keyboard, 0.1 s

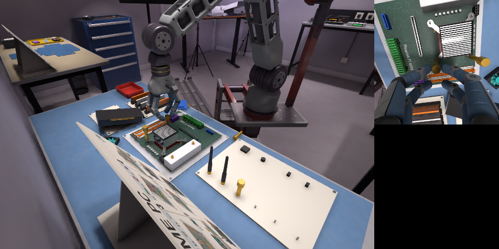R -84 360 569, 0 100 -1, -81 0 -59, 19, tips 18 -18 146, 18 17 146, -18 18 146, -18 -17 146. Base. Camera 439, 0 59 81, 100 1 0

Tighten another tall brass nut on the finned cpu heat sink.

> a2 s3 q12
